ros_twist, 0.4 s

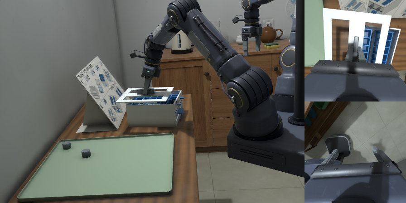R 347 -380 255, 0 0 -100, 0 -100 0, 110. L 617 88 161, 27 15 -95, 48 -87 0, 13. Base. Camera -455 1190 612, 65 -69 -31, -75 -66 -10

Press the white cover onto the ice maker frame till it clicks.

right_twist: {linear: {x: 0.000, y: -0.001, z: 0.000}, angular: {x: 0.00, y: 0.00, z: 0.00}}
right_gripper: {position: 0.110}
left_twist: {linear: {x: 0.034, y: -0.160, z: -0.028}, angular: {x: 0.00, y: 0.00, z: -0.04}}
left_gripper: {position: 0.000}
cmd_vel: {linear: {x: 0.000, y: 0.000}, angular: {z: 0.000}}
